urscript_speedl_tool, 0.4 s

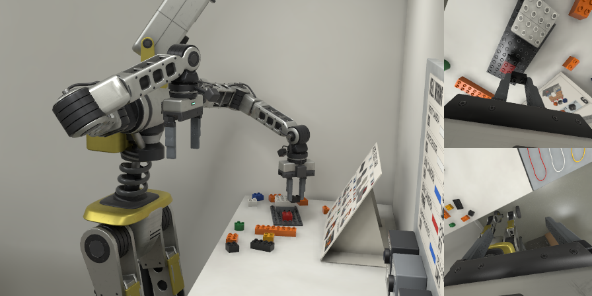R -85 317 1451, 0 100 0, -40 0 -91, 110. L 251 604 2034, 0 100 1, 96 0 28, 31. Base. Camera 687, 0 21 98, 100 -1 0

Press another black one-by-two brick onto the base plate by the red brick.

speedl(in_tool([0.000, 0.000, 0.000, 0.00, 0.00, 0.00]), a=5) # right
rq_move(0) # right
speedl(in_tool([-0.068, -0.076, 0.083, 0.01, -0.01, 0.63]), a=5) # left
rq_move(210) # left
set_base([0.000, 0.000, 0.000])
